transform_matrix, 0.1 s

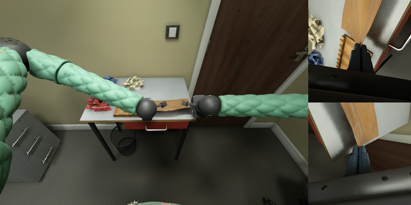R 631 -225 869, 64 4 -76, 76 5 65, 1. L 613 39 868, 64 4 -76, -76 -5 -65, 2. Base. Head 0 46. Camera 142 -3 1419, 69 0 -72, 0 -100 0
right matrix: -0.068 0.762 0.644 0.631 0.998 0.053 0.043 -0.225 -0.001 0.645 -0.764 0.869; gripper: 0.001
left matrix: 0.068 -0.762 0.644 0.613 -0.998 -0.051 0.044 0.039 -0.001 -0.646 -0.764 0.868; gripper: 0.002
base: 0.000 0.000 0.000
head: -0.001 0.800

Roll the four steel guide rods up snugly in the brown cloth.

right matrix: -0.068 0.740 0.669 0.626 0.998 0.047 0.049 -0.224 0.005 0.671 -0.742 0.854; gripper: 0.000
left matrix: 0.068 -0.743 0.666 0.608 -0.998 -0.051 0.044 0.040 0.001 -0.667 -0.745 0.855; gripper: 0.000
